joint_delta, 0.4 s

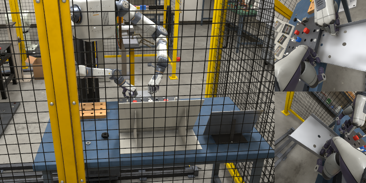R joints 34 23 -91 95 13 -42 35, 351 59 -2, 1 0 -100, 53 85 1, 5, tips 17 32 106, 18 62 108, 7 44 74, -10 40 66, -22 39 60. L joints 36 46 -69 91 75 -46 -52, 458 184 38, 7 12 -99, -14 98 11, 6, tips 18 -32 106, 18 -62 108, 7 -43 74, -10 -40 66, -21 -39 59. Torso joints 879. Base. Camera 1787 -1134 910, -68 60 -42, 66 75 0

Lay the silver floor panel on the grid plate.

R500500500499500500500501t500499500i500501501m500500500r500500499l500500500 L504487502469601487238501t500501500i500500500m500500500r500500500l500500500 B500500500
